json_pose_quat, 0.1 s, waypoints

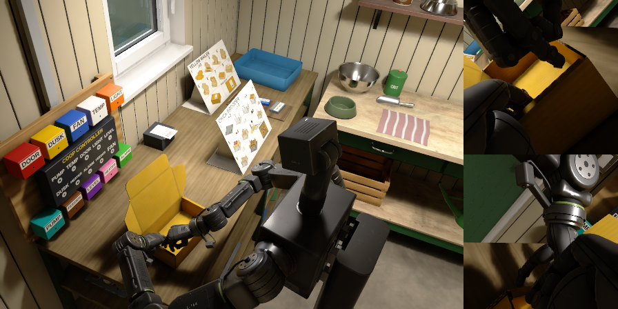R 454 115 88, 24 22 -94, 71 63 33, 0, tips 18 37 68, 16 33 101, 6 37 62, -9 34 56, -19 32 51. L 509 129 38, 0 -12 -99, -2 99 -12, 54, tips 13 -9 105, 17 -76 106, 3 -76 106, -10 -77 102, -26 -94 82. Base. Camera -116 712 1210, 39 -66 -64, -83 -55 6
{"right": {"position": [0.454, 0.115, 0.088], "rotation": [0.066, 0.403, 0.900, 0.154], "gripper": 0.000, "thumb": [0.018, 0.037, 0.068], "index": [0.016, 0.033, 0.101], "middle": [0.006, 0.037, 0.062], "ring": [-0.009, 0.034, 0.056], "little": [-0.019, 0.032, 0.051]}, "left": {"position": [0.509, 0.129, 0.038], "rotation": [0.000, -0.008, 0.998, -0.061], "gripper": 0.054, "thumb": [0.013, -0.009, 0.105], "index": [0.017, -0.076, 0.106], "middle": [0.003, -0.076, 0.106], "ring": [-0.010, -0.077, 0.102], "little": [-0.026, -0.094, 0.082]}, "base": [0.000, 0.000, 0.000]}

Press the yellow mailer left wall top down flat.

{"right": {"position": [0.446, 0.089, 0.127], "rotation": [0.067, 0.403, 0.900, 0.150], "gripper": 0.001, "index": [0.015, 0.035, 0.103]}, "left": {"position": [0.508, 0.131, 0.098], "rotation": [0.002, -0.006, 0.998, -0.056], "index": [0.018, -0.076, 0.106], "middle": [0.003, -0.075, 0.106]}, "base": [0.000, 0.000, -0.001]}
